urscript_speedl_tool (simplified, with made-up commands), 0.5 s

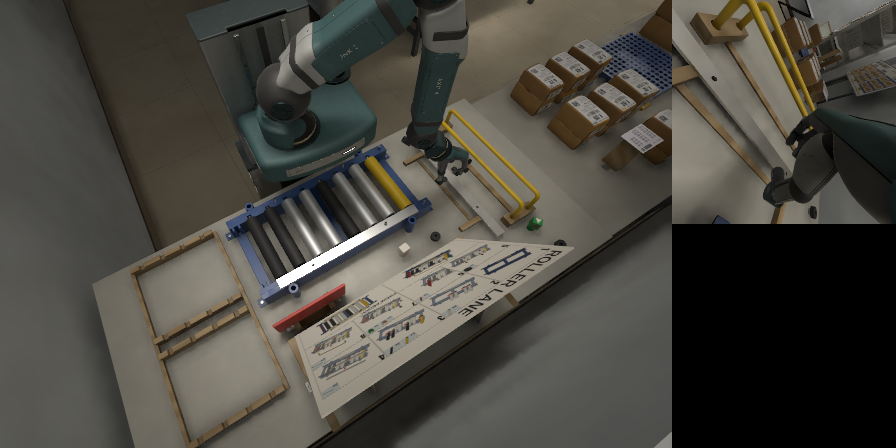R 322 831 551, 17 93 -34, 89 0 46, 24, tips 16 20 106, 16 74 108, 6 43 74. Base. Camera 902, -3 90 44, 100 3 0

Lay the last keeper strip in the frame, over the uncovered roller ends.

speedl(in_tool([0.032, 0.010, 0.032, -0.01, -0.01, -0.04]), a=5)
rq_move(192)
set_thumb([0.000, 0.000, 0.000])
set_index([0.000, 0.000, 0.000])
set_middle([0.000, 0.000, 0.000])
set_base([0.000, 0.000, 0.000])
